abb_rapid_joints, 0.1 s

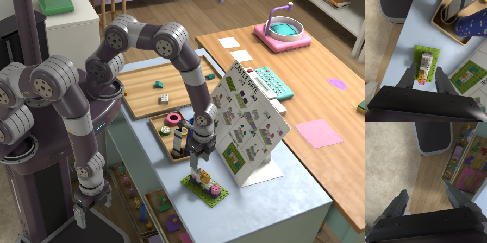R joints -12 17 31 122 0 10 12, 323 -134 148, 0 0 -100, 0 100 0, 94. L joints 14 26 43 88 0 23 -22, 423 280 112, 1 0 -100, 13 99 0, 49. Torso joints 738. Base. Camera 985 -687 1325, -41 61 -68, 79 61 7
T_ROB_R: MoveAbsJ [-11.8,17.4,30.7,122.3,-0.1,9.6,11.9], vmax, fine, tool0;
T_ROB_R: g_MoveTo 94.0;
T_ROB_L: MoveAbsJ [14.2,26.0,42.5,87.8,0.1,23.1,-21.6], vmax, fine, tool0;
T_ROB_L: g_MoveTo 48.6;
Set_torso [738.2];
Set_base [0.0,0.0,0.0];

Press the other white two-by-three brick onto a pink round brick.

T_ROB_R: MoveAbsJ [-11.8,17.4,30.8,122.4,-0.1,9.5,11.9], vmax, fine, tool0;
T_ROB_L: MoveAbsJ [15.8,18.3,40.3,92.6,-0.2,28.8,-24.4], vmax, fine, tool0;
